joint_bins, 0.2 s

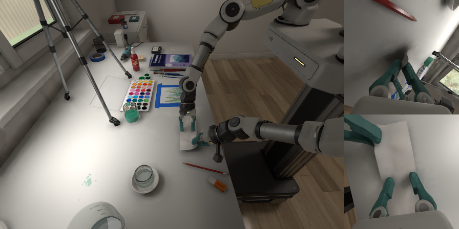R joints 3 100 40 56 -22 27 -77, 501 79 18, 2 50 -87, 100 -3 0, 33. L joints 68 109 46 104 -2 -29 -6, 475 172 34, 67 -22 -71, 68 -18 71, 2. Torso joints 763. Camera 568 561 581, 0 -71 -70, -100 3 -3

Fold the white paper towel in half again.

128 128 128 128 128 128 128 115 116 123 127 138 128 95 121 15 128
